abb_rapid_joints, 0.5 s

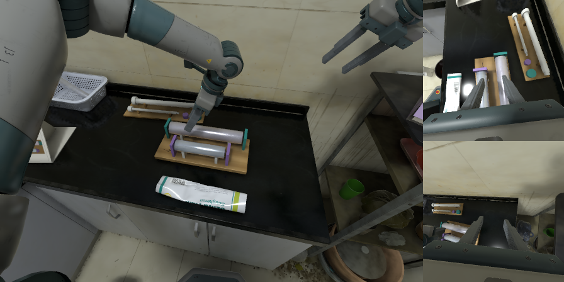R joints 122 53 -111 94 109 -64 47, 703 -304 1097, 39 31 -87, -8 -93 -36, 60. L joints 111 11 -123 95 -79 85 -19, 613 127 908, 5 44 -90, 100 -8 2, 52. Torso joints 642. Base. Head 6 49. Camera 134 6 1364, 66 7 -75, 10 -100 0
T_ROB_R: MoveAbsJ [121.9,53.3,-111.5,94.5,108.6,-63.6,46.8], vmax, fine, tool0;
T_ROB_R: g_MoveTo 59.8;
T_ROB_L: MoveAbsJ [111.4,10.6,-123.4,94.6,-79.4,85.3,-19.1], vmax, fine, tool0;
T_ROB_L: g_MoveTo 51.5;
Set_torso [641.7];
Set_base [0.0,0.0,0.0];
Set_head [5.7,48.5];

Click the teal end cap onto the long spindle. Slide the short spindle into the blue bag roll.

T_ROB_R: MoveAbsJ [114.9,41.4,-111.4,96.4,102.1,-52.9,46.2], vmax, fine, tool0;
T_ROB_R: g_MoveTo 53.8;
T_ROB_L: MoveAbsJ [111.7,22.6,-125.0,89.8,-82.0,81.3,-33.5], vmax, fine, tool0;
T_ROB_L: g_MoveTo 39.7;
Set_base [0.2,0.0,0.0];
